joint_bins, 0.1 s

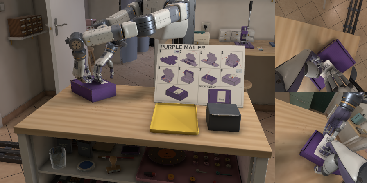R joints 69 -5 -89 81 38 -77 78, 506 190 82, -9 6 -99, 97 22 -8, 50, tips 15 14 124, 21 79 125, 4 78 124, -12 81 122, -27 83 109. L joints 81 29 -95 51 106 -83 32, 602 200 105, -71 -29 -64, -66 -1 75, 0, tips 15 -42 123, 21 -51 125, 4 -50 123, -13 -47 122, -27 -58 109. Torso joints 715. Base. Camera 1006 1580 541, -42 -84 -34, -89 45 -1

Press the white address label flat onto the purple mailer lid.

128 128 128 128 128 128 128 144 128 128 128 128 128 128 128 129 128 128 128 128 128 128 128 128 128 128 128 128 128 128 0 128 128 128 128 128 128 128 128 128 128 128 128 128 128 128 128 128 128 128
